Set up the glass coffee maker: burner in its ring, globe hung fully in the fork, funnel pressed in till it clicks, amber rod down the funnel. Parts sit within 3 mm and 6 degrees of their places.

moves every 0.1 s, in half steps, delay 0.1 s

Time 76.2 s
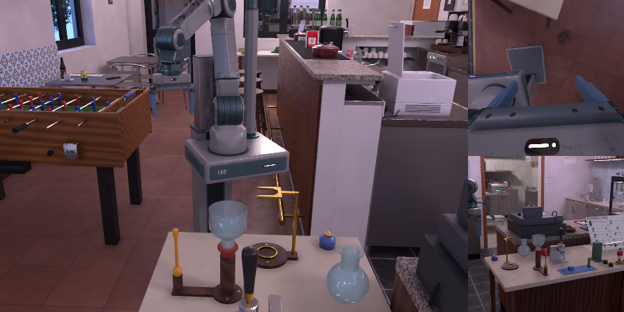C520 R451581567500600500407500462110e486497644

hold
B505500500
B519500500
B535500500
B545500501
B545500501
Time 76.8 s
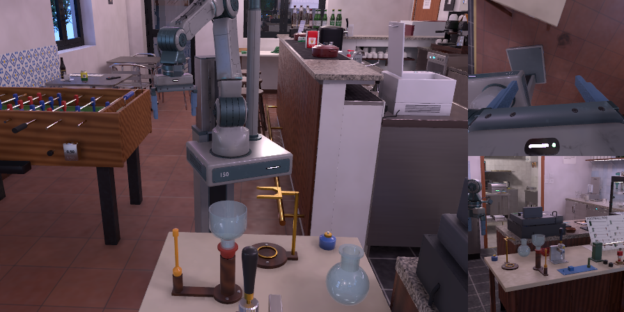C520 R455581558500600500407500462110e489497638

B534500501
B517500500
hold
hold
hold
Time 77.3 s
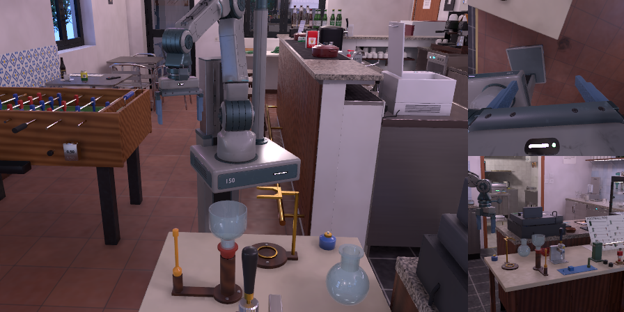C520 R459581547500600500407500462110e494497624

hold
hold
hold
R519512490498500500500
R541526481494500497500
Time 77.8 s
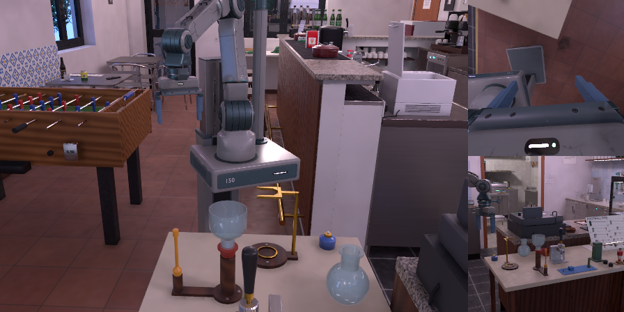C520 R459581547500600500407500462110e494497624

R566542470492502497500
R583552462488502497500
R592558457489502495500
R594558458487502494500
R596558460487502494500
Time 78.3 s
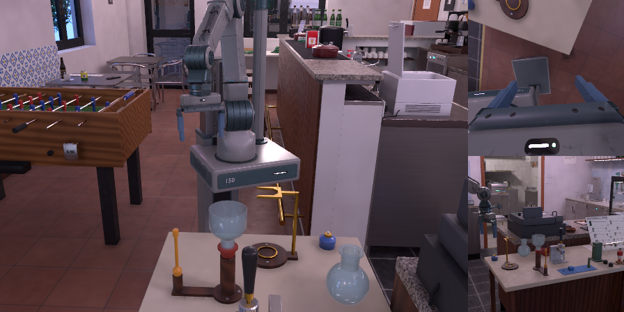C520 R479593538503600491407500464110e494497622

R598558460486502496500
R598558460486502496500
R598558460487502494500
R598558462487502494500
R598556462486502496500
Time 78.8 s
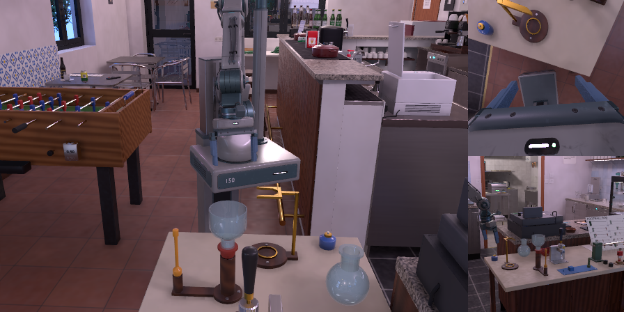C520 R504609528506598480406499466110e498496610

R599556464484502496500
R599556464485502494462
R599556464485502494500
R599558464485502494500
R599558464485502494500
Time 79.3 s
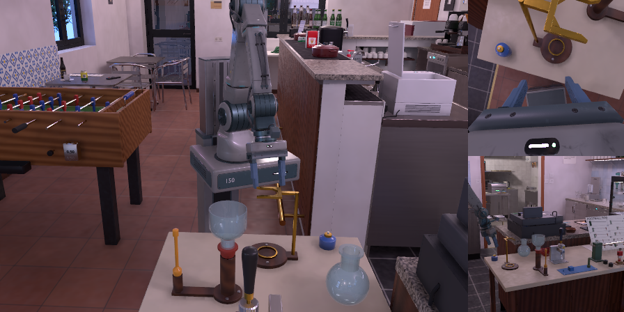C520 R529623519509594468405498468072e509498593

R599556464483502494500
R601556466483502494500
R601558468483502494500
R599558468483502494500
R593556467483502492500
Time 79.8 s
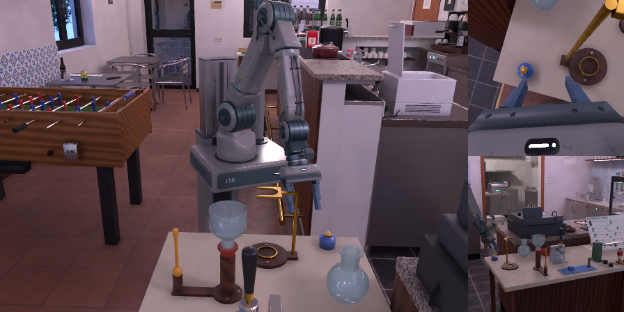C520 R554639511513588455405499470072e530507577

R574544475487502492500
R553530482491502495500
R527514491494500497500
hold
hold
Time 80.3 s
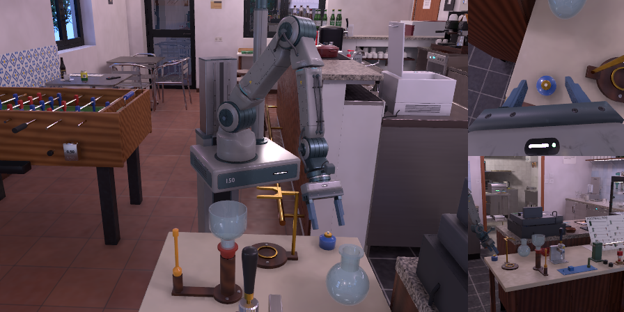C520 R569647506516583447404500471072e546517571

hold
R502514498
R502530498498500500500
R502542498
R502544500500498500500
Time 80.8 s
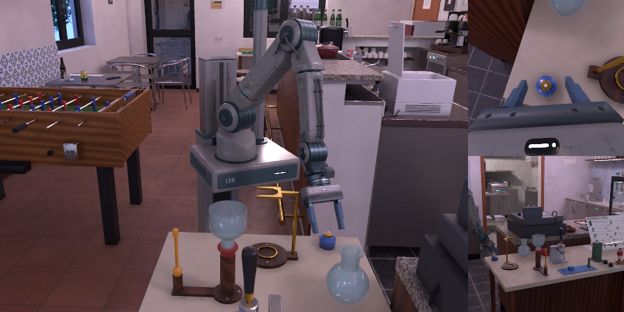C520 R569651506516583446404500471072e547519568

R500538500
R500530500
R500518500
hold
hold
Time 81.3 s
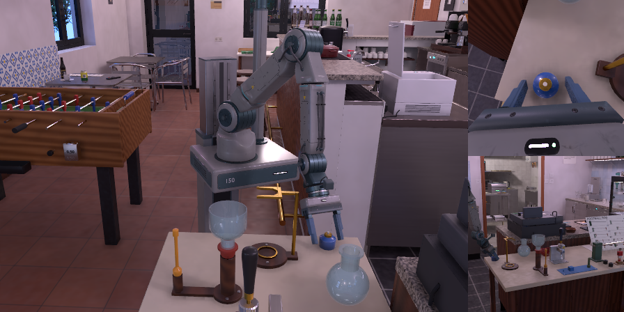C520 R569659506516583447404500471072e550526562

R500498500500500500460
R500498500500500500460
R500500500500500500460
R500500500500500500490
R498498500500500500490
R486490498500502500490
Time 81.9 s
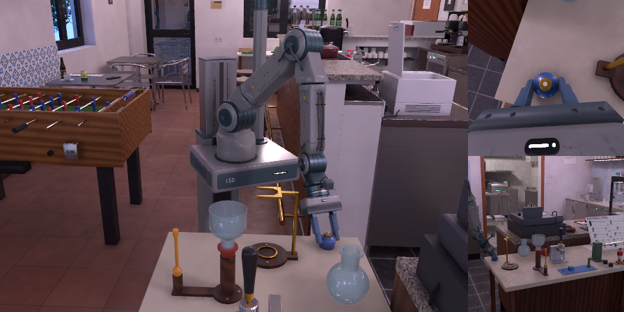C520 R569659506516583447404500471046e550526562

R468482496500504500500
R440478494500506500500
R416478493500508500500
R402480492500510500500
R399480487500510500500
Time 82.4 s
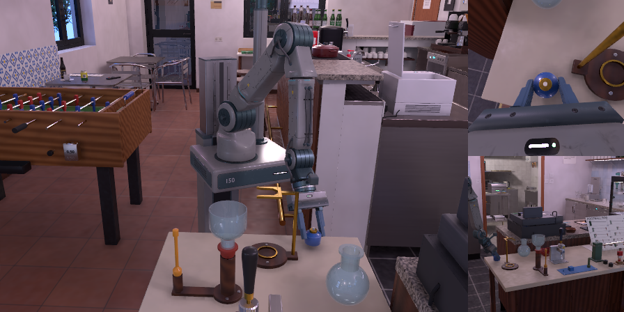C520 R555654505514583446403500475046e542521561

R399484483500512500500
R400488475500512500500
R410496462500510502500
R423502452500510502500
R443506454500508500500
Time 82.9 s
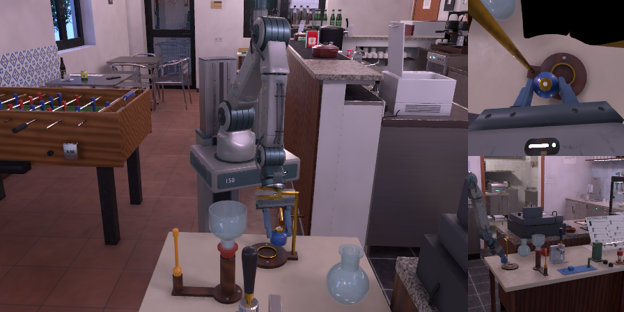C520 R531652498508583445401500485046e525518556

R462506465498506500500
R480504481
hold
hold
hold
hold
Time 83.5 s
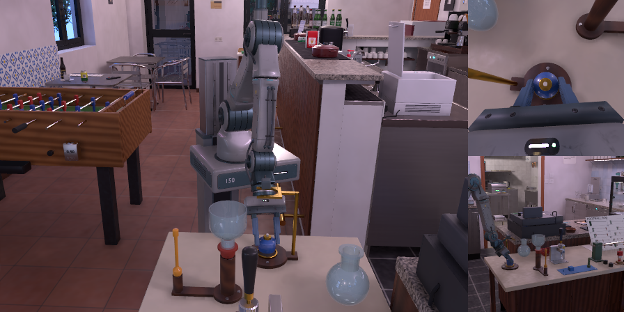C520 R524653492506582444401500488046e520520551

R502504500
R502508500502500498500
R502510500
R500510502
R500510502
R500510500
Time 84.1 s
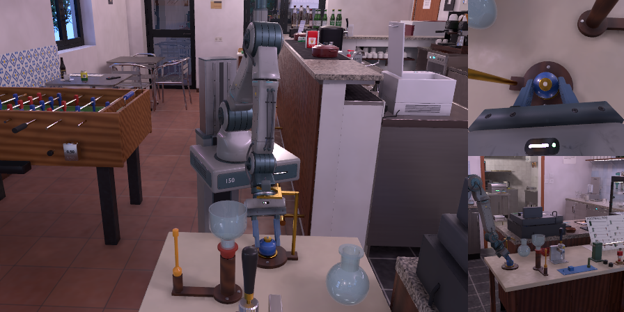C520 R524655492507583445401501488046e520521550

R500508500
R500508500
hold
R500500500
hold
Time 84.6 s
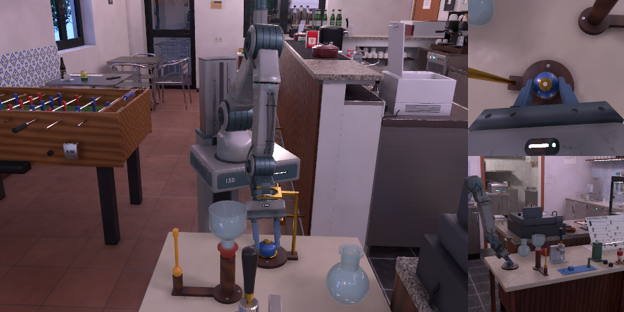C520 R524656492507583444401500488046e520523548

hold
hold
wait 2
R500500500500500500527
hold
hold
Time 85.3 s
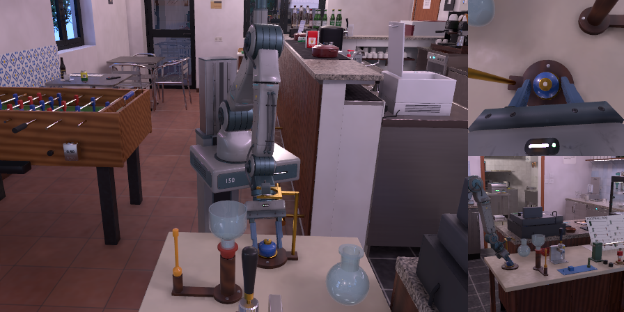C520 R524656492507583445401500488071e520523548

hold
R501496506502500500500
R499486522506500499500
R503478539510502499500
R516472548514504500500
R538472547516504500505
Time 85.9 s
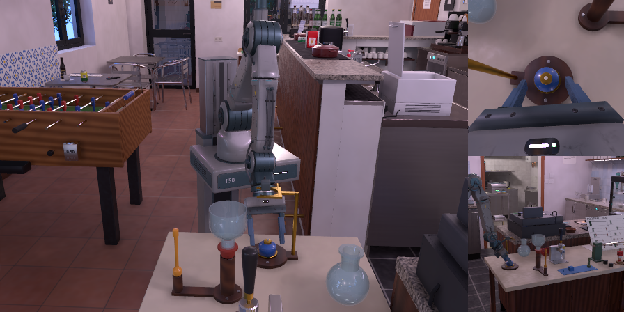C520 R524654496507585448401501489073e519519552

R563472542518502500500
R583474531518502498500
R599476515520502499500
R605476499520500501500
R605474481520500501500
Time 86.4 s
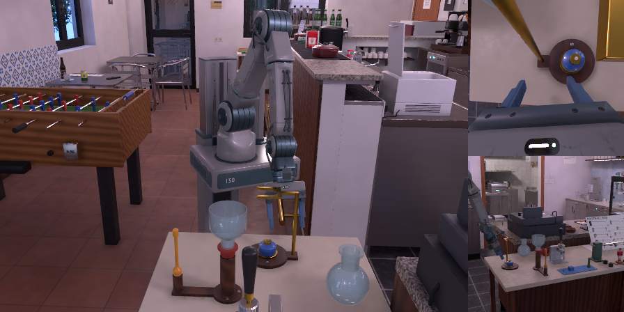C520 R541647505507592462400504491078e529513565

R597474468518500500500
R581472452516500500500
R562468439516500500500
R542464425516500500500
R523462412516502502500
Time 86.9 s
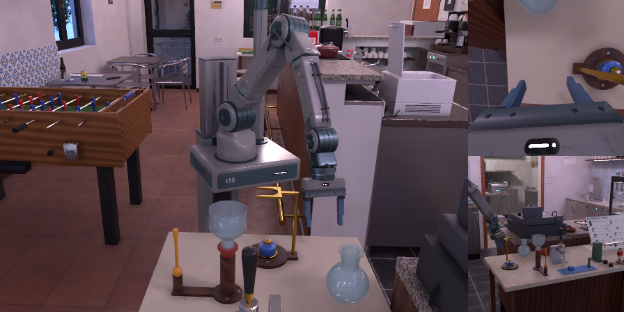C520 R565640496506597477400504492078e540517565

R508460402516502502500
R501458399516500502500
R497458399514500502500
R496460401514502504500
R498468401512504503500
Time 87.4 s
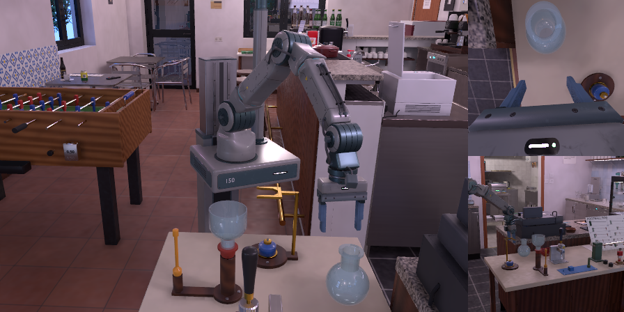C520 R568629471504600491400503493078e540529550

R500478405510504503500
R502488424508504503500
R503496448506502503500
R503500474502502502500
hold
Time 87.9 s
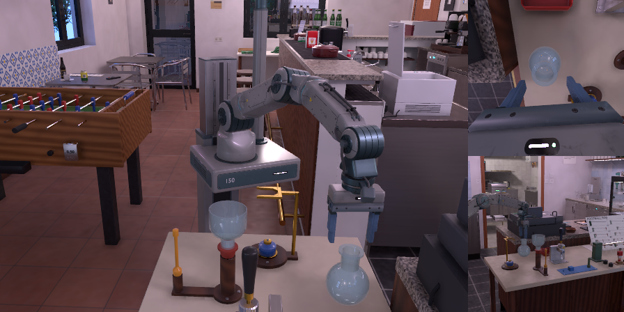C520 R567624451501600501400501496078e539553533

hold
hold
R502514498
R504526499498498498500
R504532501
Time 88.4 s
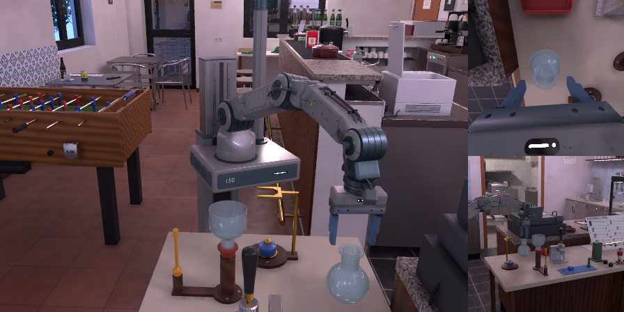C520 R568625449500600500400500497078e539555532

R502524500
R500516502
R500506500
hold
R500498500500500500460
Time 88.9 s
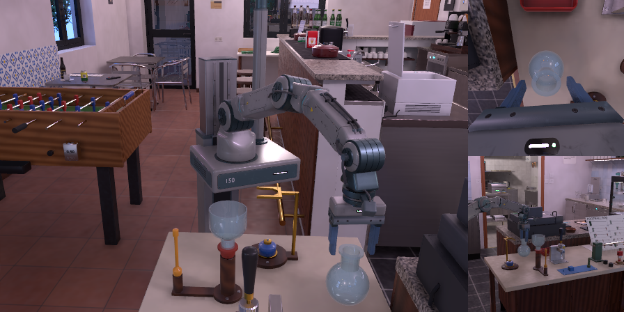C520 R568631450501600500400501496078e540556532

R500500500500500500460
R500500500500500500460
R500500500500500500490
R498498500500500500490
R494484501500502500490
R483470506
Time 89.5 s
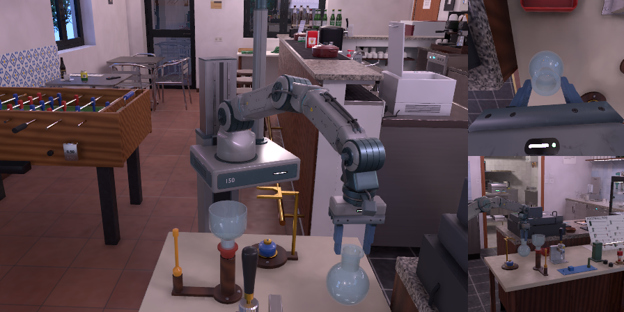C520 R568631450501600500400501496055e539556532

R460462515500502500500
R434466524
R415468534500502500500
R404470540500504500500
R402470544
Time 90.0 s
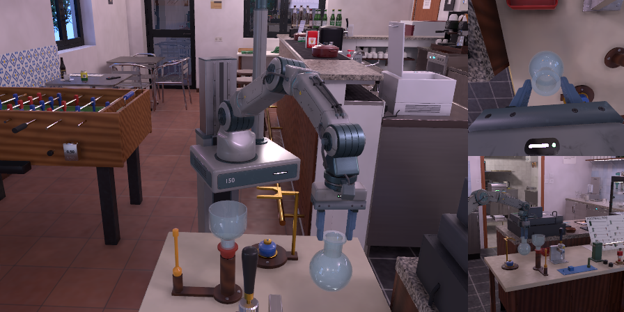C520 R556623454501600500400501498055e534542537

R400470544502504500500
R400472542
R400472542502504502500
R400472544
R401474546500502500500
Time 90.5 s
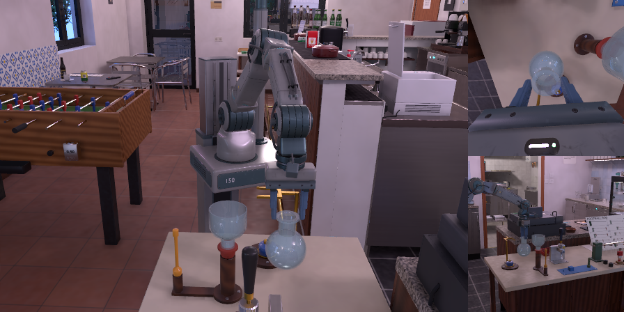C520 R530616465501600500400501501055e523525547

R407476549500502500500
R417476554500504500500
R438480561
R459484565
R485494567
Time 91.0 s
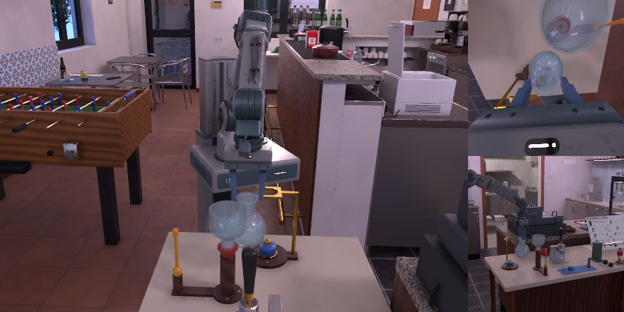C520 R508610478501600499400501503055e513513558

R506502563
R520510551
R523514537
R516510520
hold
